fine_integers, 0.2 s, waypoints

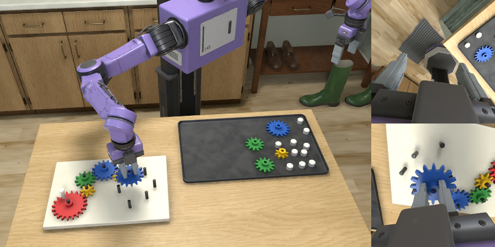R 386 -628 982, 1 1 -100, -26 -96 -1, 22. L 556 211 1125, 0 0 -100, 0 -100 0, 94. Base. Camera 1094 -1007 1912, -55 48 -68, 66 75 -1
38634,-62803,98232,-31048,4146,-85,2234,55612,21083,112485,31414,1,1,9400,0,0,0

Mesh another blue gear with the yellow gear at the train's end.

37056,-66329,96408,-31153,3883,-6,0,55614,21102,112480,31417,0,3,9400,1,3,1
